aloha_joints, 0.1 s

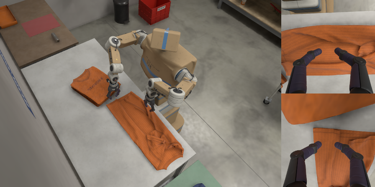R joints 112 -1 -111 78 -70 19 -10, 444 -66 99, 9 3 -100, -100 0 -9, 32, tips 0 -25 146, 0 24 147. L joints 123 27 -109 133 -67 16 105, 292 185 116, 1 -2 -100, 1 100 -2, 32, tips 0 24 146, 0 -24 147. Torso joints 437. Base. Camera 904 838 1558, -36 -45 -82, -80 60 3
[2.153, 0.463, -1.902, 2.323, -1.166, 0.284, 1.837, 0.25, 0.000, 0.024, 0.146, 0.000, -0.024, 0.147, 1.963, -0.023, -1.941, 1.356, -1.229, 0.338, -0.178, 0.25, 0.000, -0.025, 0.146, 0.000, 0.024, 0.147, 0.437, 0.000, 0.000, 0.000]

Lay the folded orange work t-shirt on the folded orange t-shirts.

[2.139, 0.422, -1.877, 2.304, -1.144, 0.275, 1.732, 0.25, 0.000, 0.025, 0.146, 0.000, -0.024, 0.147, 1.957, -0.013, -1.944, 1.336, -1.216, 0.347, -0.199, 0.26, 0.000, -0.025, 0.146, 0.000, 0.024, 0.147, 0.437, 0.000, 0.000, 0.000]
